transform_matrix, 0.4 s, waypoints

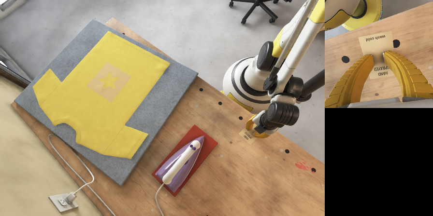R 275 125 5, 0 -1 -100, 13 99 -1, 22. Camera 655 -5 878, -20 -29 -93, -67 74 -8
matrix: -0.992 0.129 -0.001 0.275 0.129 0.992 -0.006 0.125 0.001 -0.006 -1.000 0.005; gripper: 0.022

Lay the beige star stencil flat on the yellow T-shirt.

matrix: -0.997 0.077 -0.003 0.278 0.077 0.997 -0.001 0.148 0.003 -0.001 -1.000 0.003
